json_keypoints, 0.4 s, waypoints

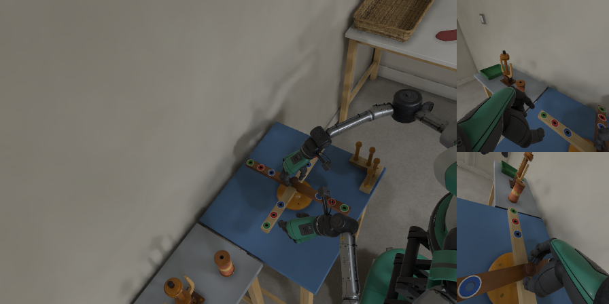R 598 -67 119, -1 -2 -100, 76 65 -1, 31, tips 15 23 124, 24 70 126, 6 70 126, -10 41 64, -22 39 59. L 534 146 233, 45 -45 -77, -71 -71 0, 28, tips 16 -17 125, 16 -77 126, 7 -43 74, -10 -40 66, -21 -39 59. Base. Camera 314 674 1401, 36 -48 -80, -89 -43 -15
{"right": {"points": [598.6, -65.5, 238.9, 578.5, -84.2, 119.3, 617.3, -50.6, 118.5], "thumb": [15.0, 23.4, 124.3], "index": [24.1, 69.9, 125.6], "middle": [5.8, 69.6, 125.6], "ring": [-9.7, 40.9, 64.4], "little": [-21.8, 39.4, 58.9]}, "left": {"points": [479.4, 200.4, 324.8, 517.1, 129.0, 232.8, 550.8, 162.8, 232.8], "thumb": [15.5, -17.3, 124.5], "index": [15.6, -76.7, 125.9], "middle": [6.5, -43.5, 73.9], "ring": [-9.8, -40.2, 65.8], "little": [-21.4, -38.8, 59.4]}, "base": [0.0, 0.0, 0.000]}

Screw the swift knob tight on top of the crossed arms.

{"right": {"points": [599.0, -65.3, 240.1, 597.6, -87.6, 120.1, 599.9, -43.2, 120.0], "thumb": [15.0, 27.4, 124.3], "index": [24.1, 64.9, 125.6], "middle": [5.8, 64.6, 125.6], "ring": [-9.7, 39.9, 65.7], "little": [-21.6, 39.4, 59.0]}, "left": {"points": [479.9, 199.5, 324.6, 517.5, 128.1, 232.6, 551.3, 162.0, 232.6], "thumb": [15.6, -17.3, 124.5], "index": [15.6, -77.0, 125.9], "middle": [5.7, -43.6, 73.4], "ring": [-9.8, -40.2, 65.1], "little": [-21.2, -38.8, 59.5]}, "base": [-0.4, 0.2, 0.000]}
